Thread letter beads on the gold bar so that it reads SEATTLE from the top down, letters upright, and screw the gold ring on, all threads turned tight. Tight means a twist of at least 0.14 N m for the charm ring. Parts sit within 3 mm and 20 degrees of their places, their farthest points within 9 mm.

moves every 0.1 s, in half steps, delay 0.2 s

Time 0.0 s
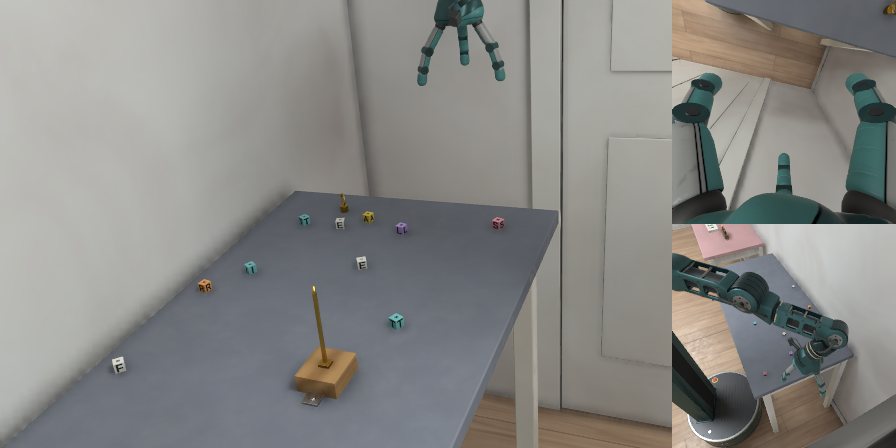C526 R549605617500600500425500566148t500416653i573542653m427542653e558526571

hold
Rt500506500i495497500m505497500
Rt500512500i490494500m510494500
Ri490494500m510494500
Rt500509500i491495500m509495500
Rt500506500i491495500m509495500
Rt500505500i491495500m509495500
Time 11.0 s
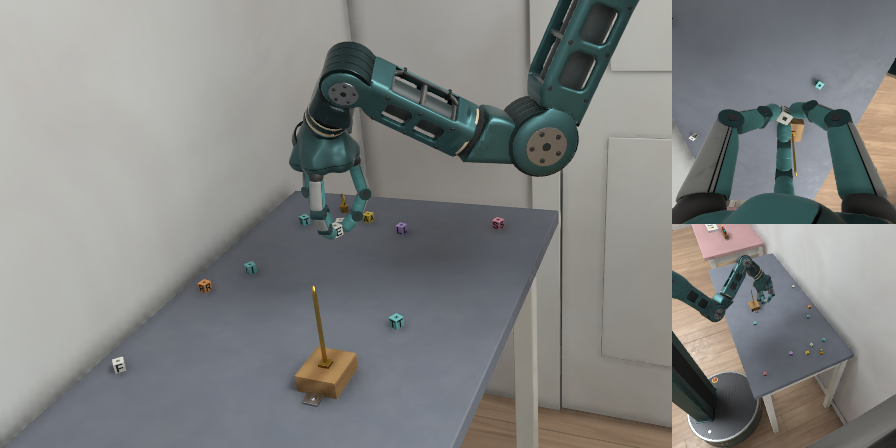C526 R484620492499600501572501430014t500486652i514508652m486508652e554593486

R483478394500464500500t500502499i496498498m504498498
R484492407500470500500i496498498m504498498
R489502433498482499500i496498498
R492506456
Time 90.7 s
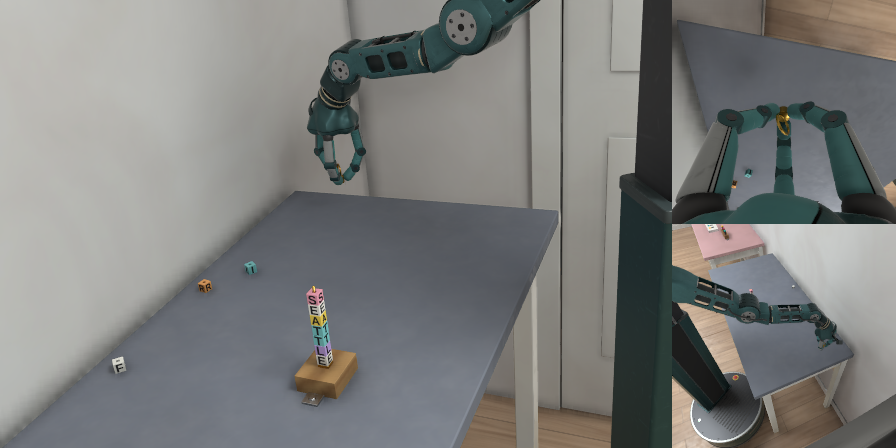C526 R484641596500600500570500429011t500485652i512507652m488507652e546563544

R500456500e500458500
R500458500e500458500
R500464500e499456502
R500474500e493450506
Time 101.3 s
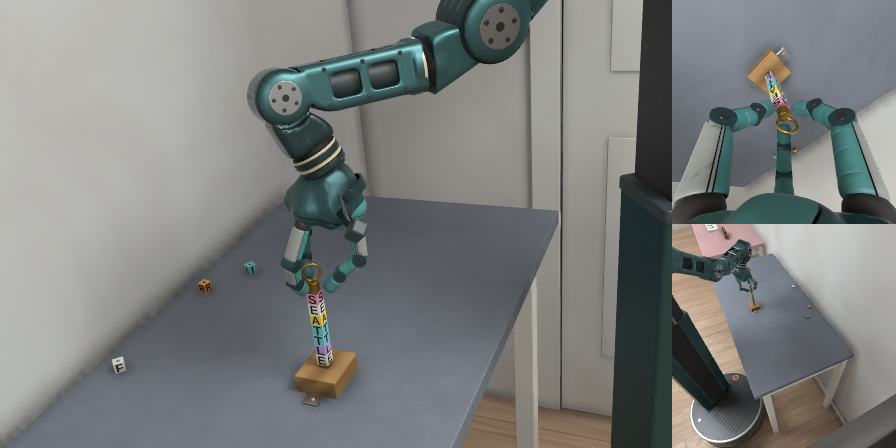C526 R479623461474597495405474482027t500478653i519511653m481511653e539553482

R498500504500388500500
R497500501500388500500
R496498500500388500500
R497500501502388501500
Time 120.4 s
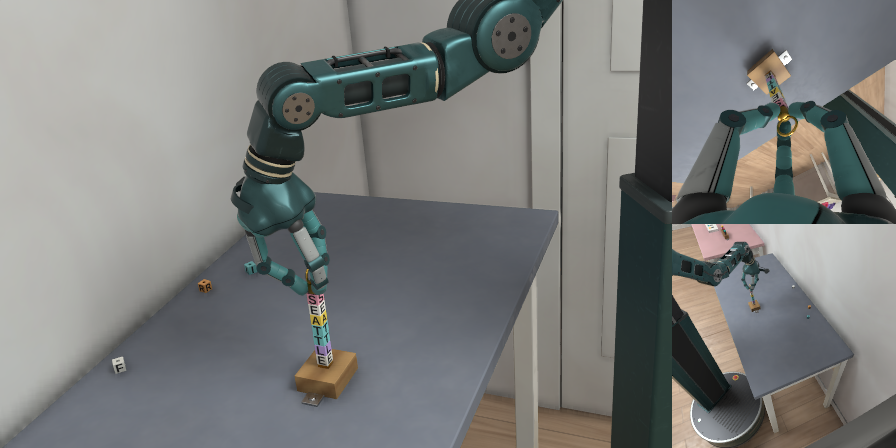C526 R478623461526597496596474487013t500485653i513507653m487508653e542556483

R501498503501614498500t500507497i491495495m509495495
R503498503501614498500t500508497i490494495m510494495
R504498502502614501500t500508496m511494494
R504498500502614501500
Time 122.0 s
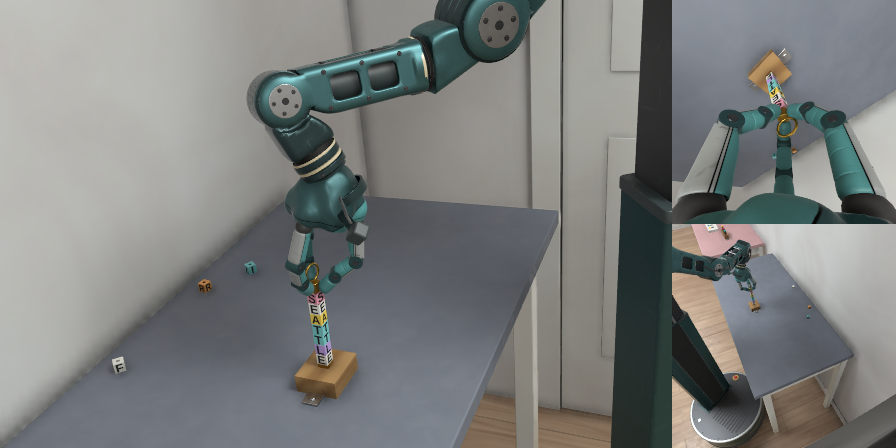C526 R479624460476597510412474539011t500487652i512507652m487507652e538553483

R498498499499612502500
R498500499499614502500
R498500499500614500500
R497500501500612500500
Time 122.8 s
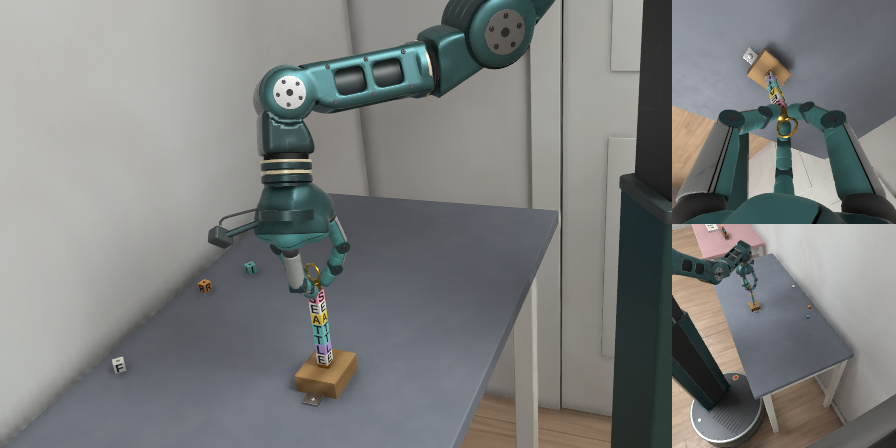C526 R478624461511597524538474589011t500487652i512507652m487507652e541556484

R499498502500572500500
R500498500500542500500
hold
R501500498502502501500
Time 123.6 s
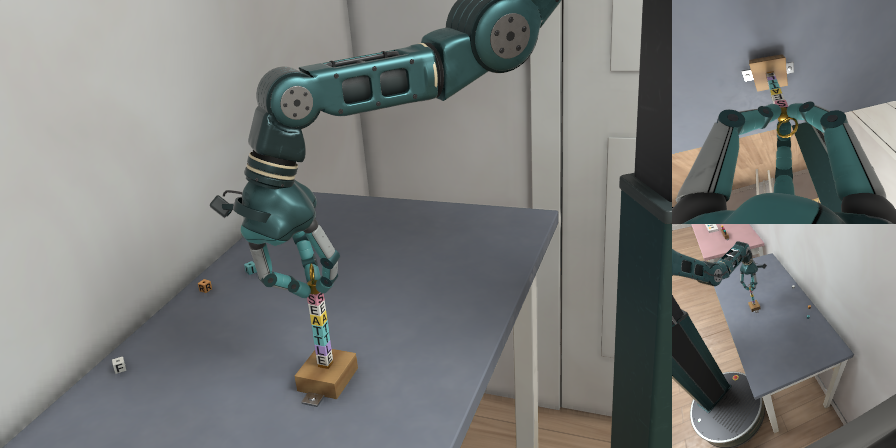C526 R478624460523597513584474547011t500487652i512507652m487507652e542556483

R502498501500460500500t500499500i501500500m499500500
R503500499500436500500i501501500m499501500
R503500497500412500500t500498499i501501499m498501499
R503500497500396500500t500498499i502501499
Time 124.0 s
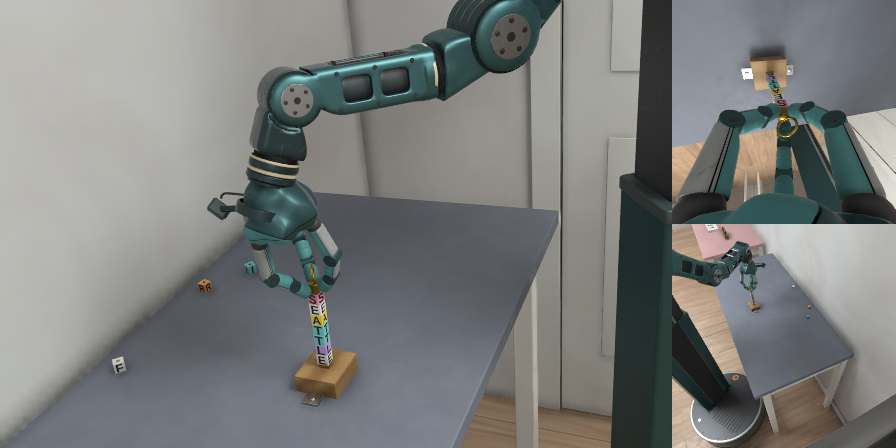C526 R478624460519597517573474564013t500485653i513507653m486508653e542556484

R504500500500390500500t500494500i506503500m495503500
R504498500500388500500t500494500
R504498502498388499500m497502501
R502500501499388497500
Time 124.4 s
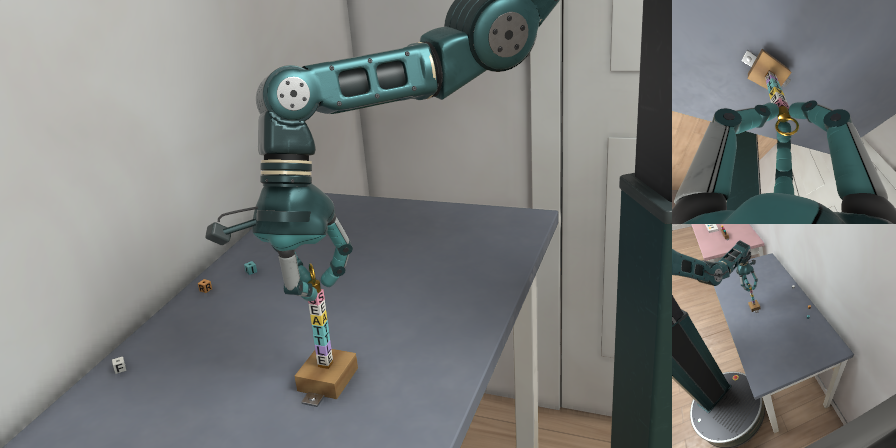C526 R479624460502597526510474596021t500481652i516509652m483510652e541556484

R503502503500388500500
R503500503500388500500
R503500503500388500500
R501498503500390500500
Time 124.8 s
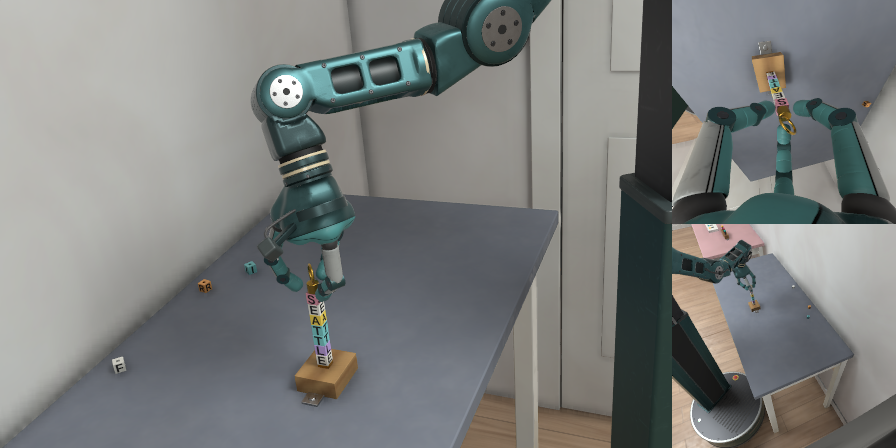C526 R479624461482597519435474572027t500478652i519511653m481511653e540554483

R501500503500388500500
R499500502500388500500
R499500502500388500500
R498500504500388500500
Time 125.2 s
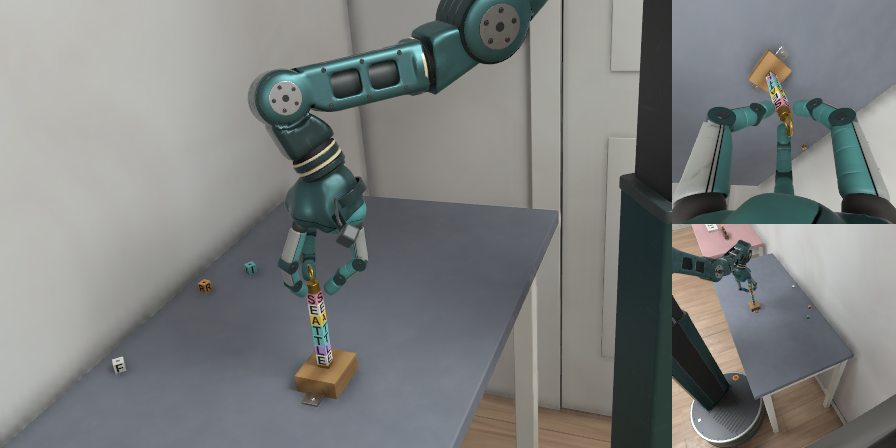C526 R479624461474596500404474502027t500478652i519511653m481511653e538553483

R499498502500388500500
R497498501502388501500
R497500501502388501500
R497500501500388500500
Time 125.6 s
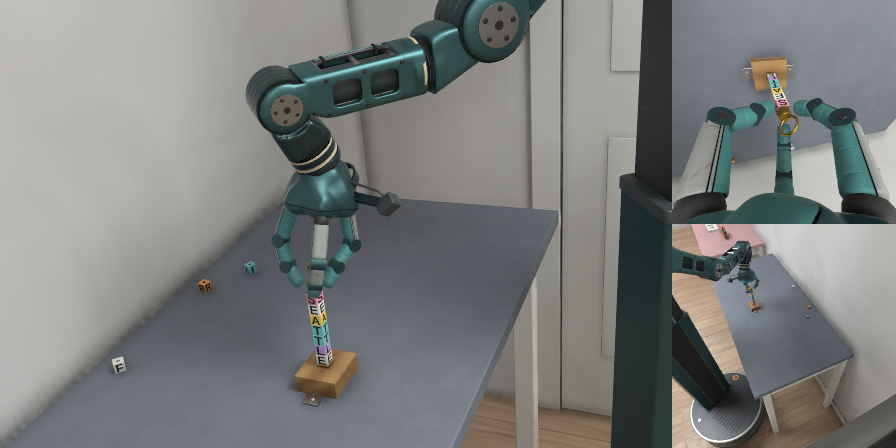C526 R479624461482596480433473430027t500478652i519511653m481511653e539553482

R497500501500388500500
R498500499500388500500
R498500499500388500500
R496500498499388502500
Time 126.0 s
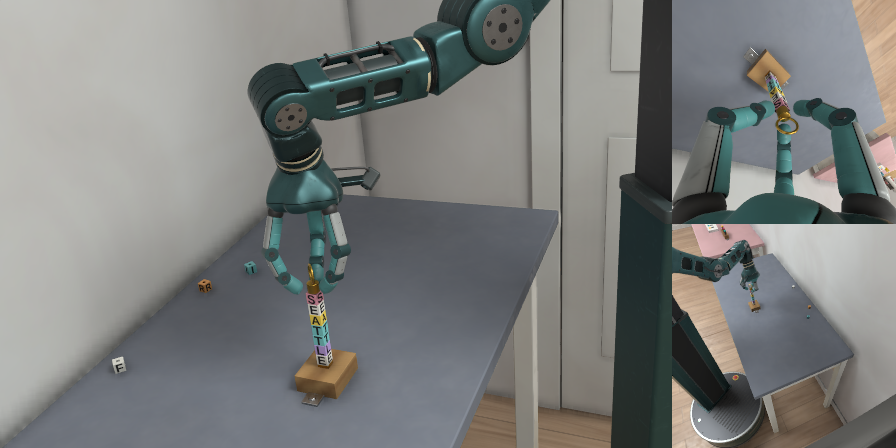C526 R478624461502596474506474404027t500478652i519511653m481511653e540554482

R497500497499388502500
R499500497499388502500
R499500497499388502500
R501500498500392500500
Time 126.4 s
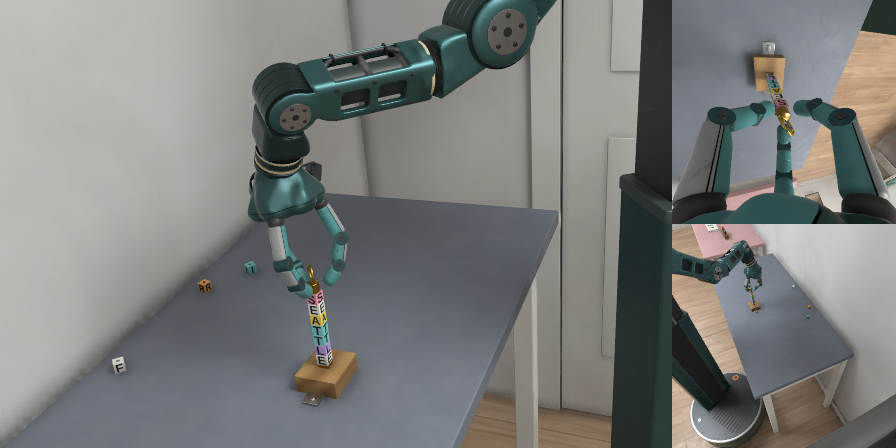C526 R478624461521596483575473440027t500478652i519511653m481511653e541555483

R501500498502406501500
R499500497499428502500
R501500498499458502500
hold
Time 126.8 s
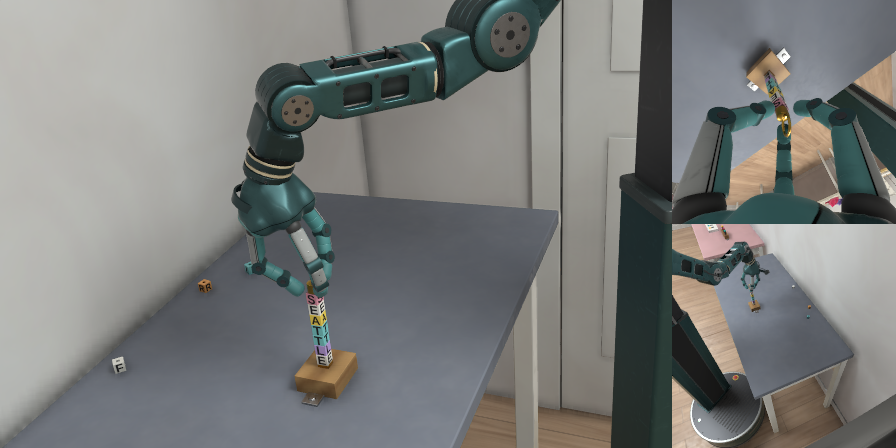C526 R478624460526597503596474511027t500478652i519511653m481511653e542556483

hold
R499500502
hold
hold
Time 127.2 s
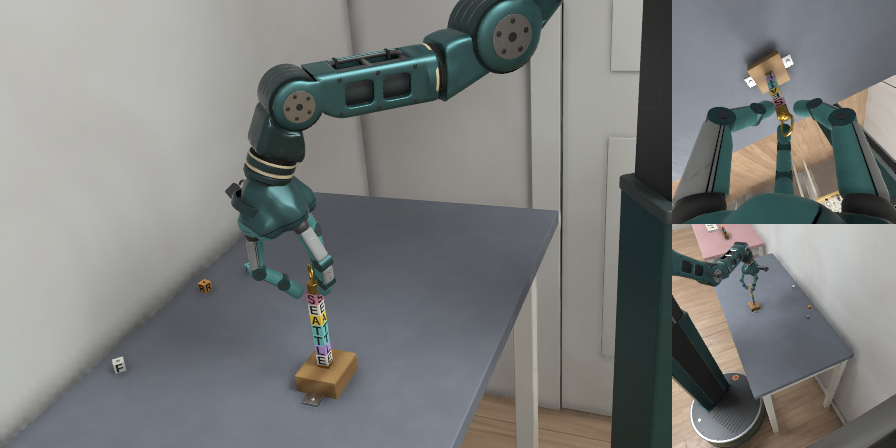C526 R478624460525597504595474517027t500478652i519511653m481511653e542556483

Rt500502501i497498500m503498500
R502500501500502500500t500504501i495497500m505497500
hold
R500500500500502500500t500505500i495497500m505497500
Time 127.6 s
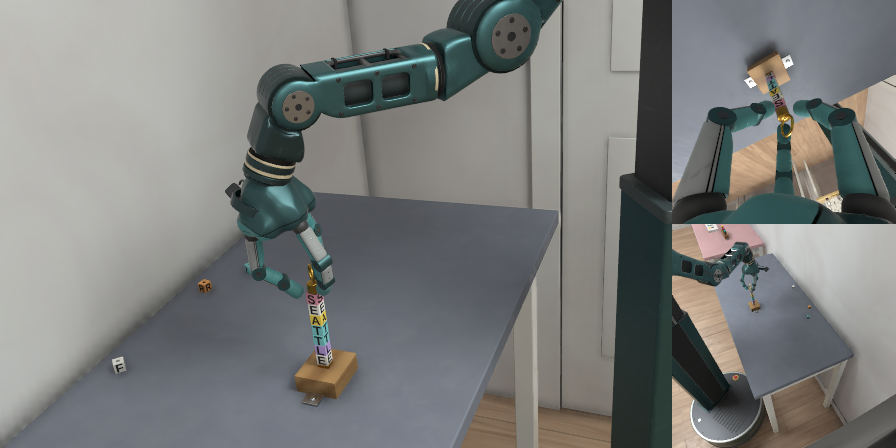C526 R478624461525597504595474516021t500481653i516509653m484509653e542556483

R500500500500506500500t500506500i495497500m505497500
R500500500500512500500t500506500i495497500m505497500
R502500501500528500500t500506499i499499499m501499499
R502500501500550500500t500505497i492496496m508496496
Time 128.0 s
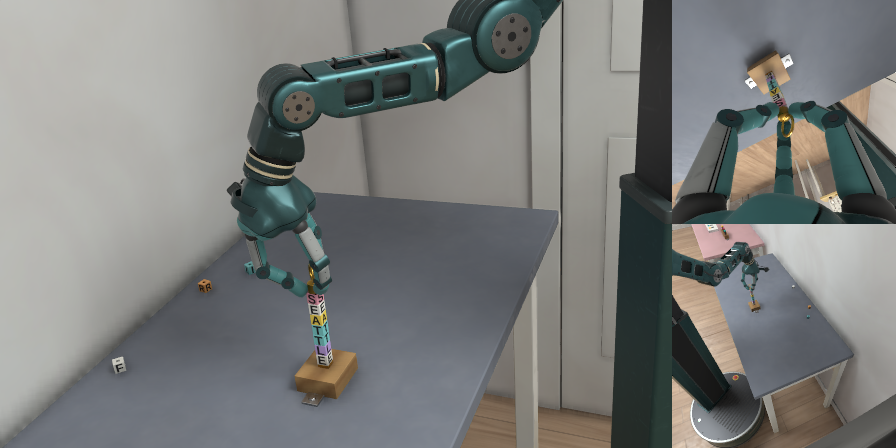C526 R478624461525597503596474512013t500485653i513508654m487507654e542556483

R503502503501576498500t500512493i483490489m518490489
R500500504501594498500t500519488i474485482m527485481
R501500503500604500500t500520488i474485481m527484480
R501500503500606500500
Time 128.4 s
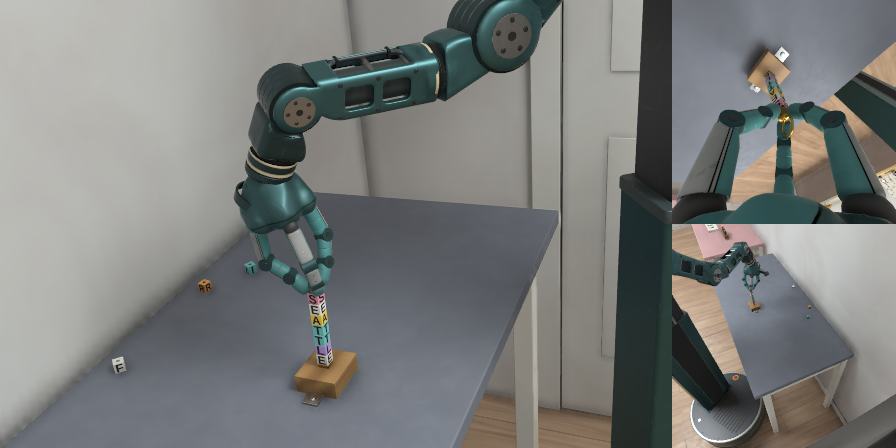C526 R478624461525596490589474463010t500487652i511507652m488507653e542556483

R504498502500606500500
R504498502500606500500
R504500502500606500500
R502500501500606500500
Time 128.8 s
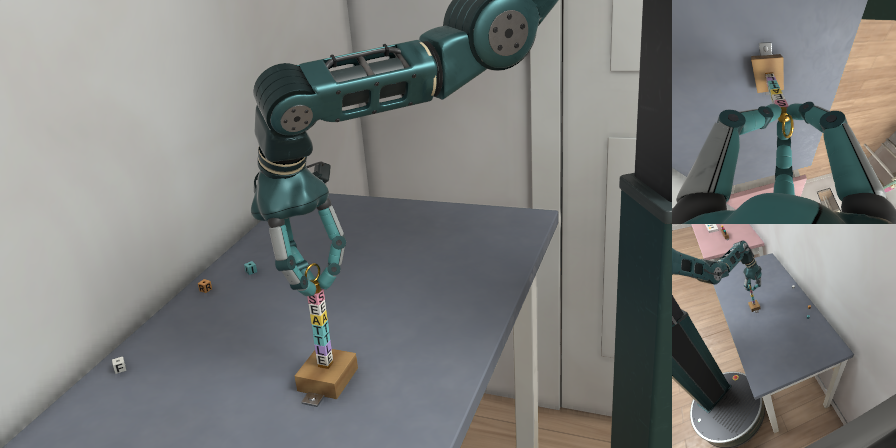C526 R479624461508596475529474408009t500487652i511506652m489506652e541555482

R504500500501606498500
R503500497501606498500
R503498497500604500500
R503498499500604500500
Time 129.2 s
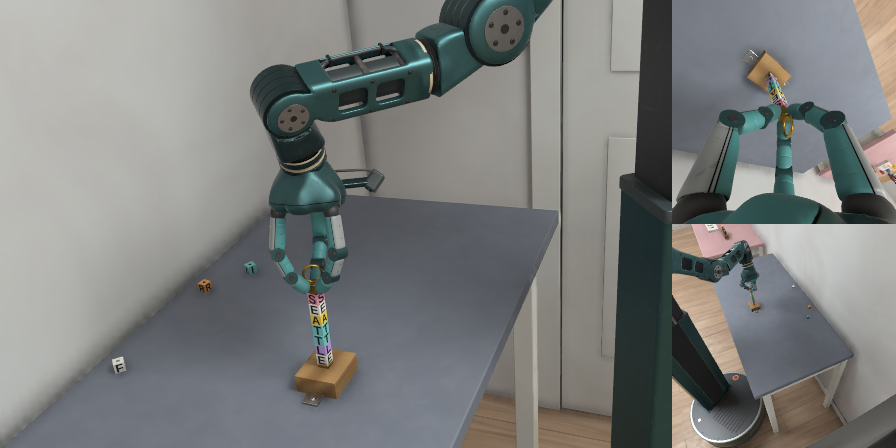C526 R479624461488597477456474414009t500487652i511506652m489507653e539553482

R503500499500606500500
R501500498500606500500
R501498498500606500500
R501498498500606500500
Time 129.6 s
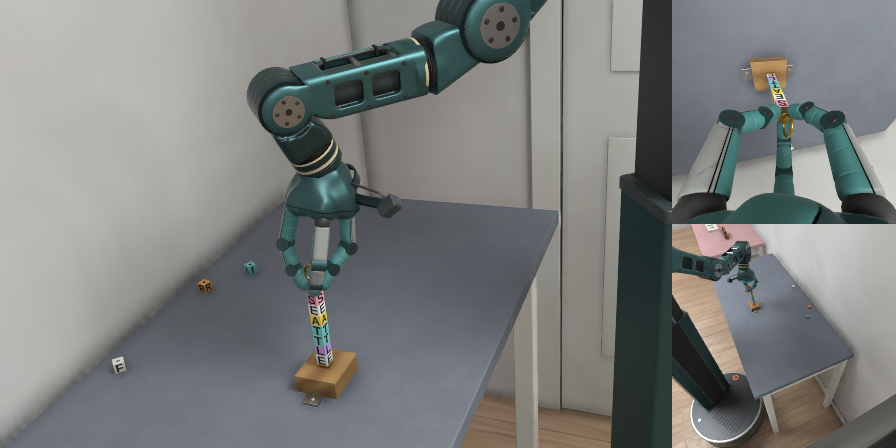C526 R479624461476596489412474461009t500487652i511506652m489507653e539552482

R499500497498606499500
R499500497498606499500
R499498497500606500500
R499498497500606500500
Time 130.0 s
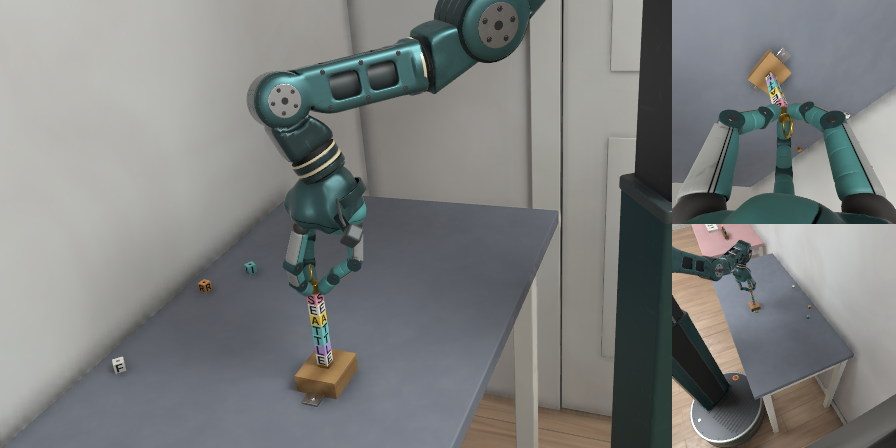C526 R479624460476597509410474535009t500487652i511506652m489507653e538553483

R499498497500606500500
R498498499500606500500
R498498499500606500500i474487481m527486480
R497498501500606500500i474487482m527486480
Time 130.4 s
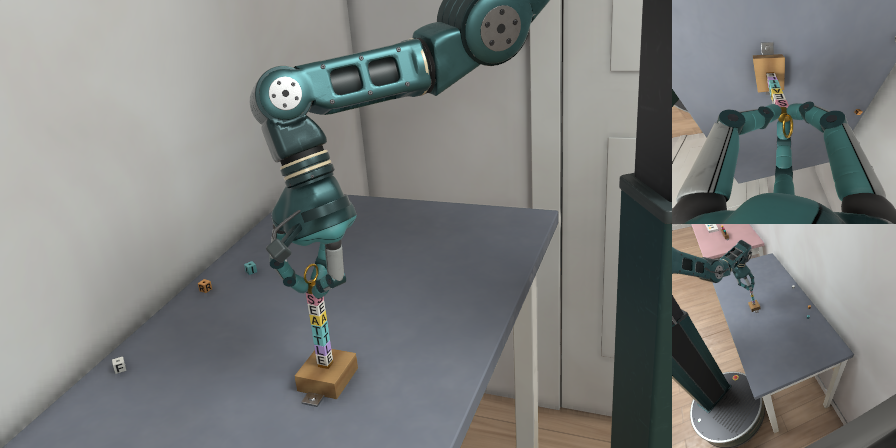C526 R479624460489597524460474588009t500487652i511506652m489507653e540554483

R497500501500606500500t500518490i474487482m527486480
R497500501500608500500i474487482m527486480
R499498502500606500500i474487482m527486481
R499498502500604500500i474487482m527486480
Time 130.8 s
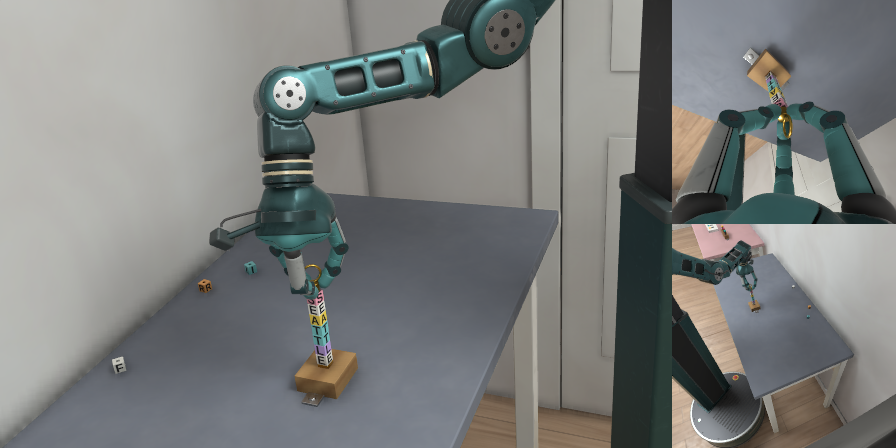C526 R478624460509597524533474591009t500487652i511506652m489507653e541555484

R499498502500590500500i474487482m527486480
R500498500500570500500i474487482m527486480
R500498500500538500500i474487482m527486480
R503498499500514500500i475487482m527486480
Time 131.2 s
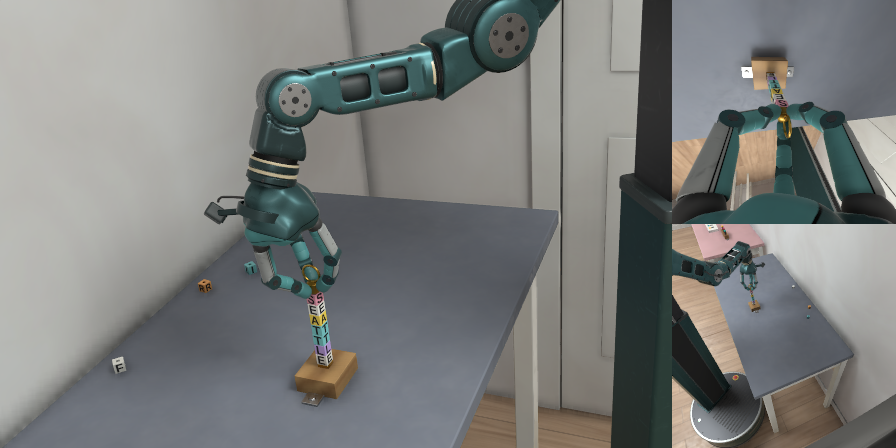C526 R478624460522597513583474549009t500487652i511506652m489507653e542556484

Ri475487482m527486480
Ri475487482m527486480
Rt500515492i480490488m521489486
R500498500500498500500t500505498i493497497m508496496
R500500500500496500500t500499500i501500500m499500500
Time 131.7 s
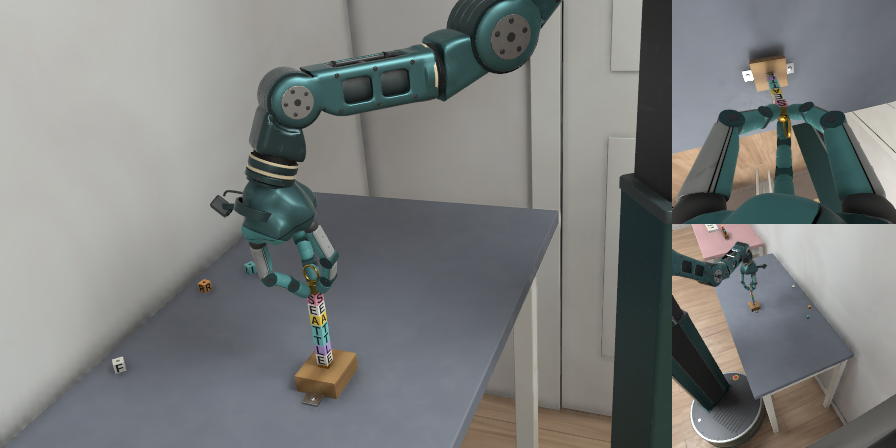C526 R478624460522597512584474547009t500487652i511506652m489507653e542557484

R503500499500492500500t500499500
R503500499500486500500t500498500i501501500m499501500
R503502499497466503500t500498499i502501499m499501499
R502502501493444506500t500495500i505503500m495503499
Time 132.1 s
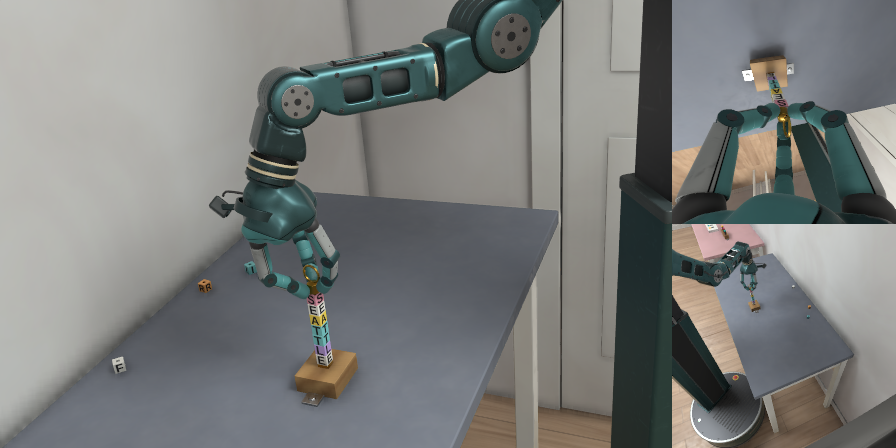C526 R478624460521597513582475551013t500485653i512507652m487508653e542557484

R506502502487424510500t500494500i507504500m494504499
R505500504479412513500m495503500
R504500506474406511500t500498500i503502500m498501500
R500498504474406506500
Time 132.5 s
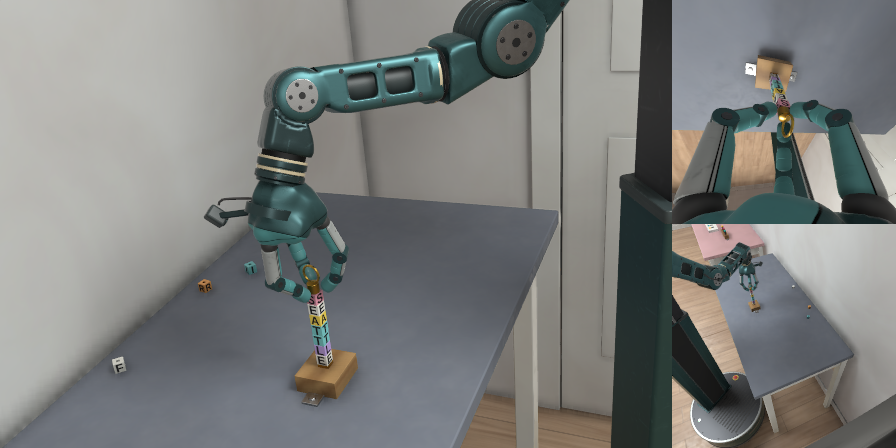C526 R479624460510599514552483584024t500479652i517510652m482510652e546561488

R497500501482406501500
R497500501489406500500
R498500499496420500500
R501498498498438499500
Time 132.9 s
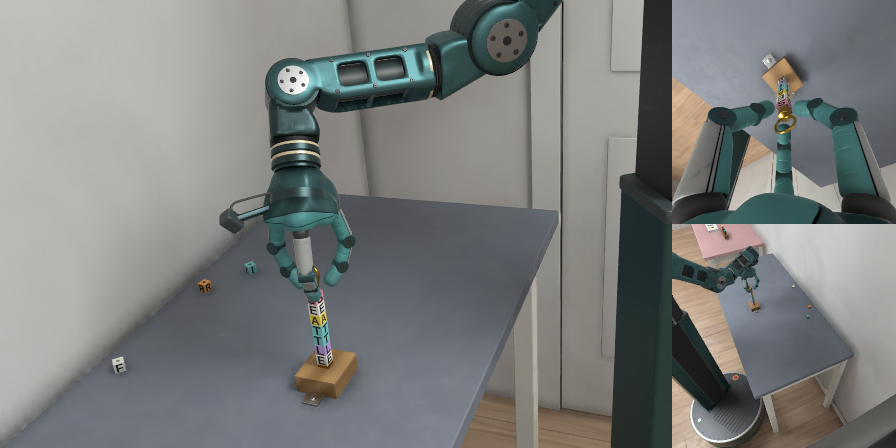C526 R479624461500600501478500597027t500478652i519511652m481511652e538555491

R503498499500464500500
hold
hold
hold
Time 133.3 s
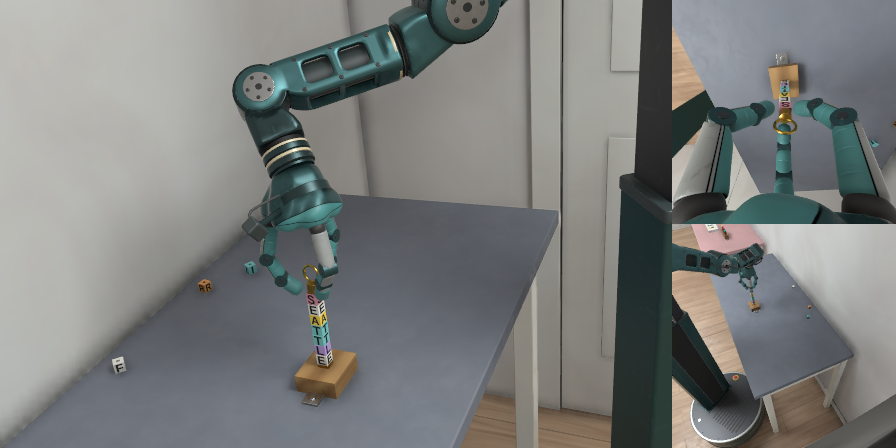C526 R479624460500600500450500587027t500478652i519511652m481511652e532547489

hold
hold
R498500499
R498500499
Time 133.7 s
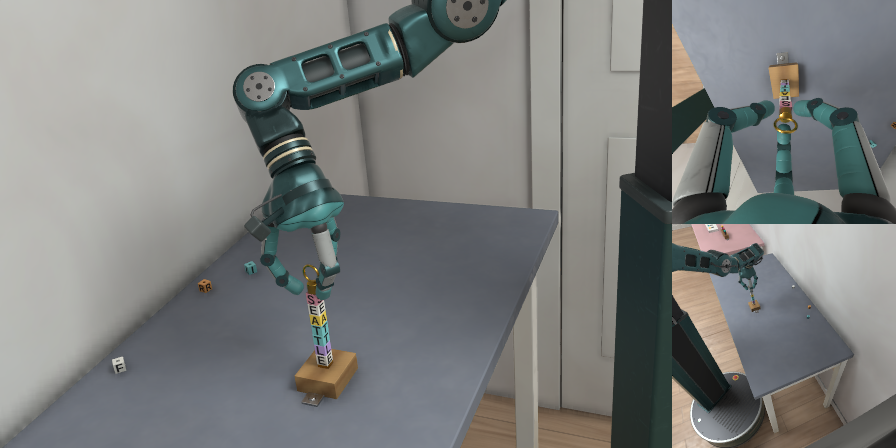C526 R479624461500600500451500587027t500478652i519511652m481511652e532547489

hold
hold
Rt500503500i498499500m502499500
R500500500t500505500i497498500m504498500
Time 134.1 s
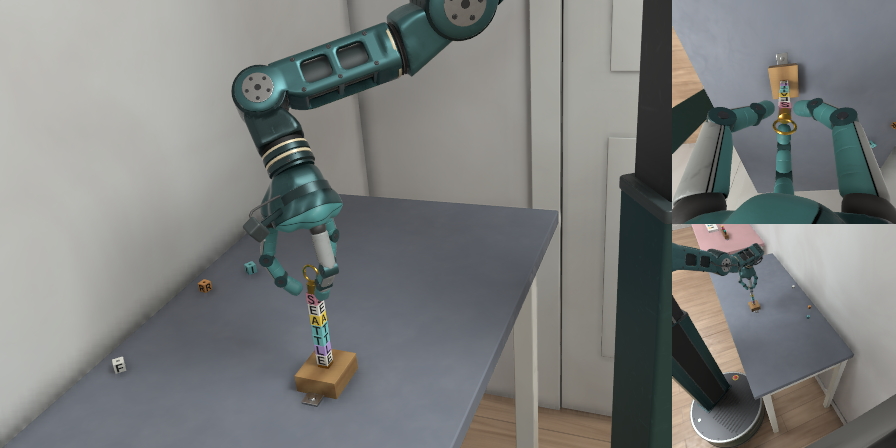C526 R478624460500600500451500587027t500478652i519511652m481511652e531546489

R500500500500502500500
Rt500505500i496498500m504498500
R500500500500502500500t500505500i496498500m504498500
Rt500505500m504498500
R500500500500504500500t500505500i496498500m504497500
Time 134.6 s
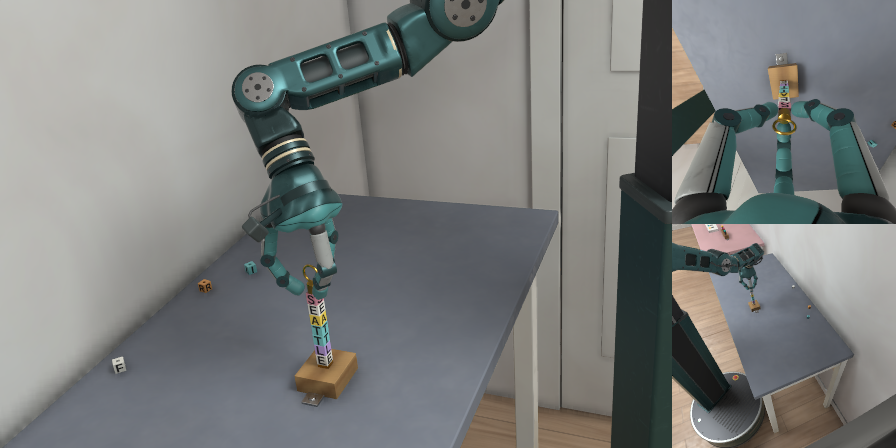C526 R478624460500600500452500588016t500485652i515509652m486508653e531547489

R500500500500510500500t500499500i496498500m501500500
R501502503500536500500t500505497i494496497m508496496
R499502502500562500500t500516491i481489488m520488487
R502500501500576500500t500526484i472484477m530482476
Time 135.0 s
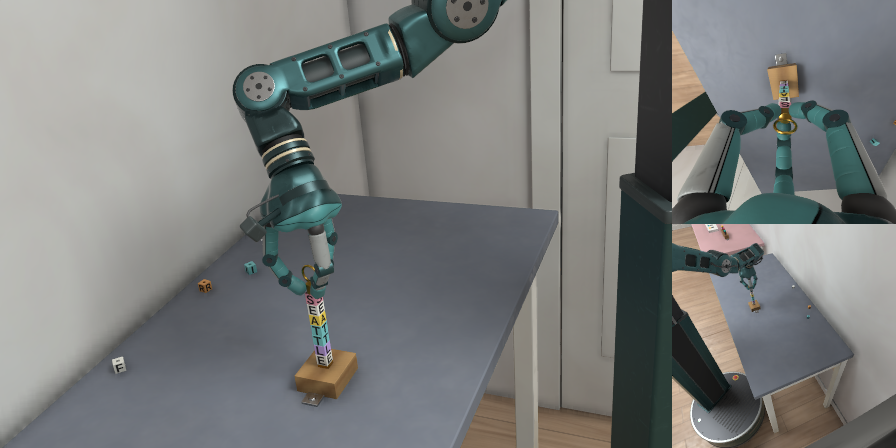C526 R478624460500600500457500590013t500486653i513508653m486508653e534550490

R500498500500580500500t500524485i472484478
R500498500500580500500t500518490i478487485m523487484
R500498500500580500500t500519488i476486482m526485480
R502498501499580502500t500523486i474485480m529483477
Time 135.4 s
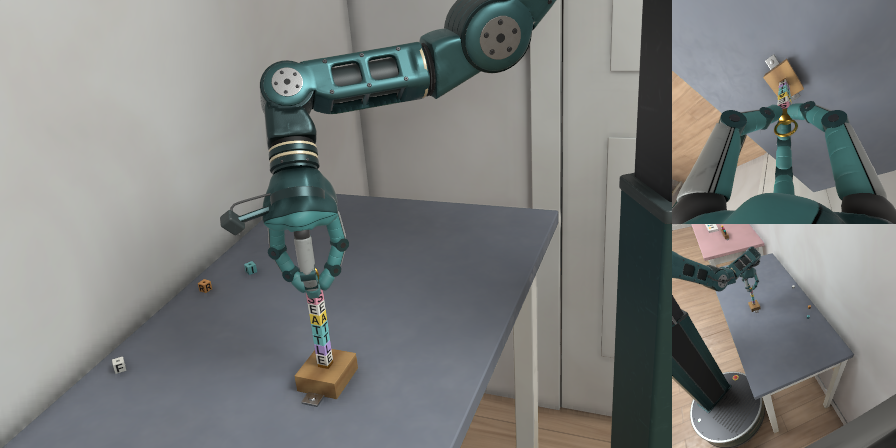C526 R478625461501600500511500599009t500489651i511507651m488507652e545561492

R502498501499580502500t500526483i472484477m532481474
R500498500500580500500
R501498498500576500500
R503498499499558502500
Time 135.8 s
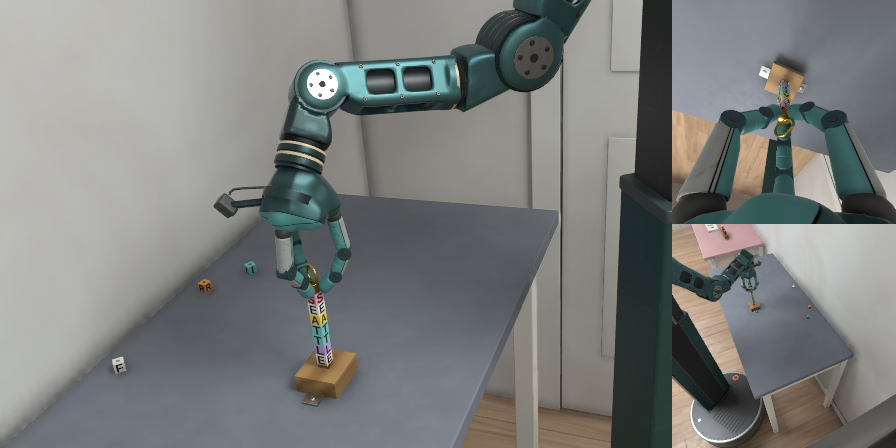C526 R478625461501600500564500577009t500488652i511506651m488507652e554567491

R503496499499536502500
R503498499500518500500
R501498498500508500500
hold
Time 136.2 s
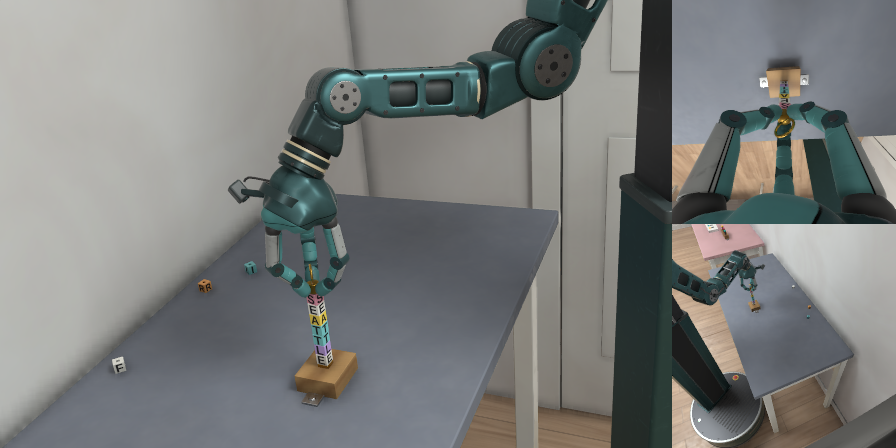C526 R478625461500600500587500549009t500488652i512507651m488507652e557568490

Ri470483476m531481475
hold
hold
R502496501
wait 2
R503494499498500499500t500520488i477486483m524485482
R503494499498498499500t500507496i491495495m509495495
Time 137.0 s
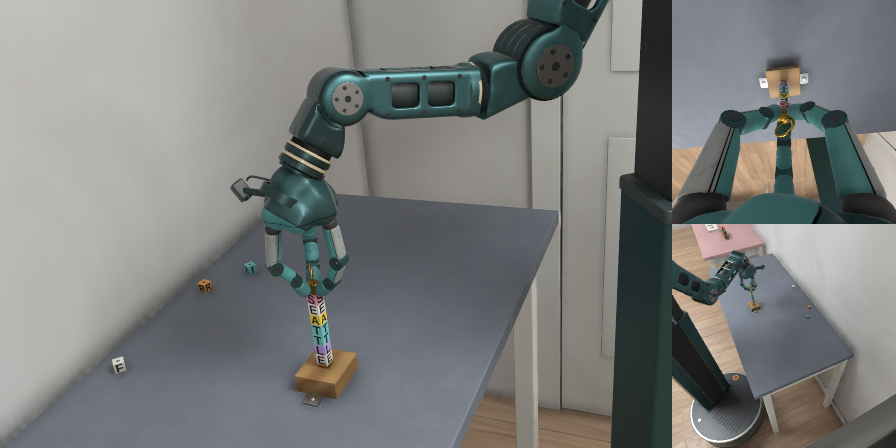C526 R478625461500600500587500549009t500488652i512507651m489507652e557569490

R502496501500494500500t500499500i501500500m499500500
R502496501500486500500t500499500m499501500
R502496501500466500500t500499500i502501500m498501500
R502498501500444500500t500499499
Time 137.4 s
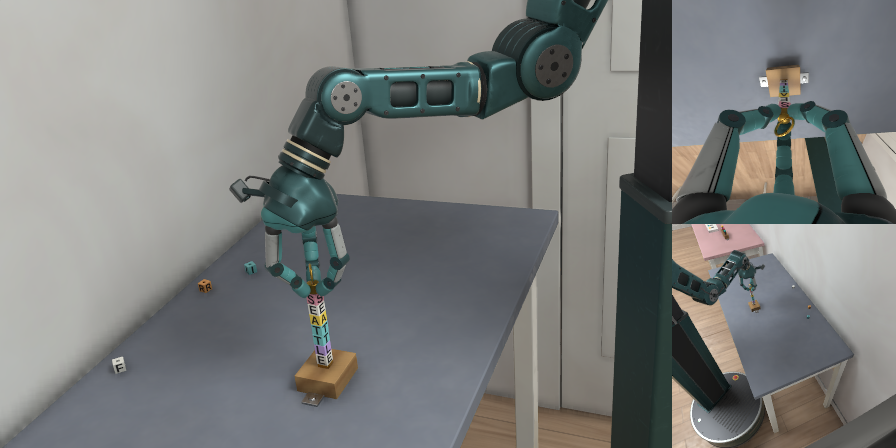C526 R478624461500600500585500552012t500486652i513508652m487507652e556568490

R500500500500424500500t500494499i504503499m496503499
R500502500498410499500t500493500i505503500m495503500
R500502500498404499500
R497500501500402500500i502501501
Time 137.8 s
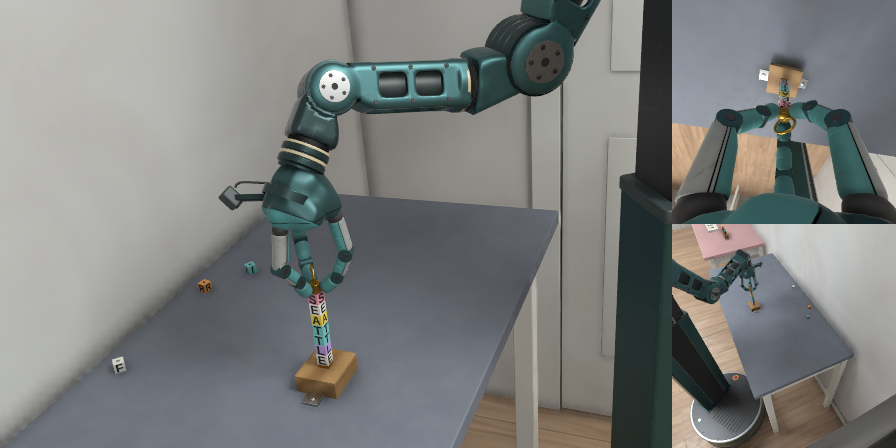C526 R479624460500600500546500589021t500481652i517510651m484509652e551565492

R497498501500402500500
R500498500500406500500
R500498500498418499500
R500498500498436499500
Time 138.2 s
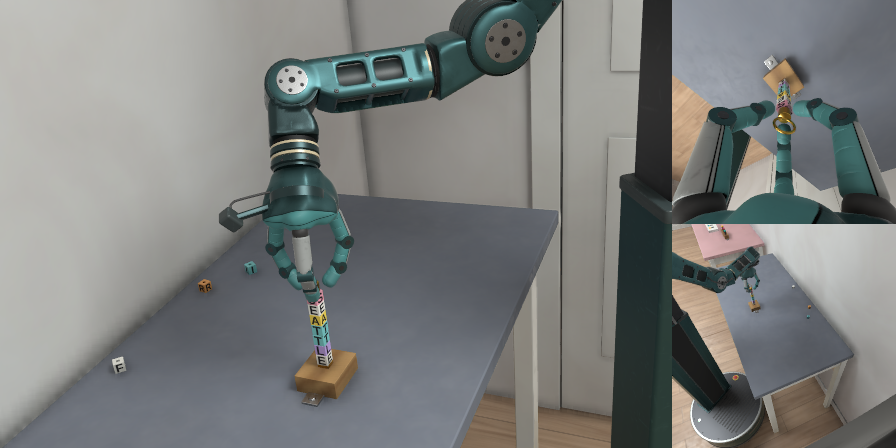C526 R478624461500600500485500599027t500478652i519511652m481511652e538555491

R500498500500464500500
hold
hold
R502500501
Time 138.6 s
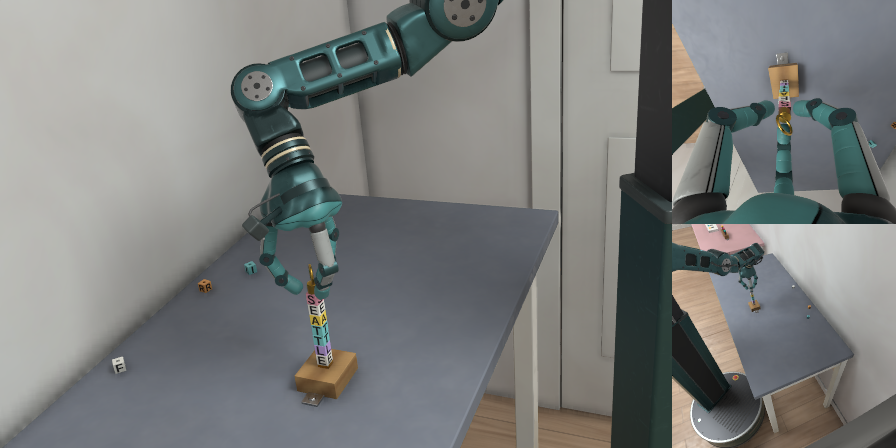C526 R478624460500600500449500586027t500478652i519511652m481511652e531546489

hold
hold
hold
hold
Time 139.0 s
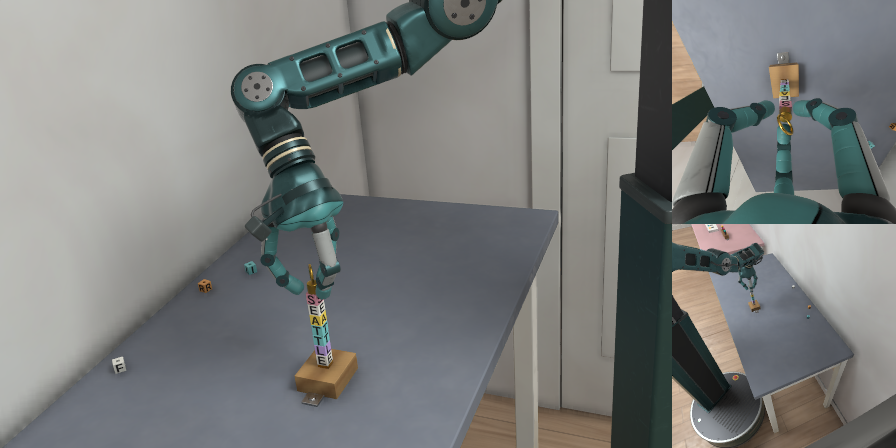C526 R479624461500600500449500586027t500478652i519511652m481511652e531546489

R498500499
R498502499
hold
hold
hold
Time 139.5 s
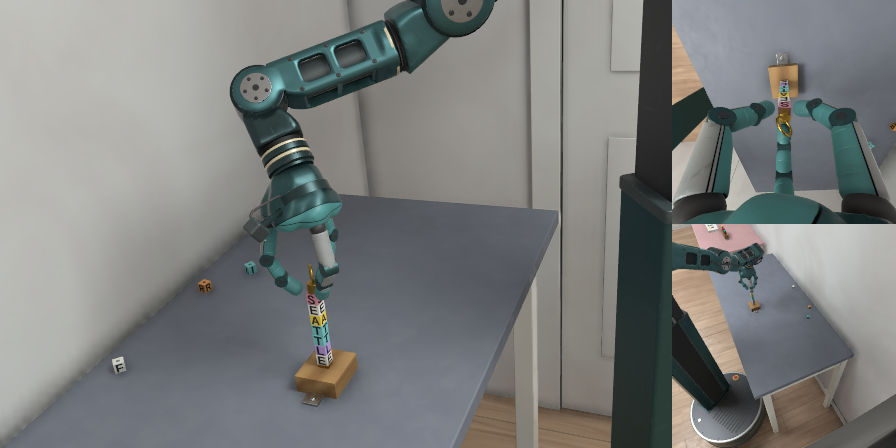C526 R478624460500600500449500586027t500478652i519511652m481511652e530545489

Rt500505500i496498500m504498500
R502500501
R502500501500502500500i496498500m504498500
Rt500505500i496497500m504498500
R499500502500502500500t500505500i496498500m504498500
Ri496497500m504498500
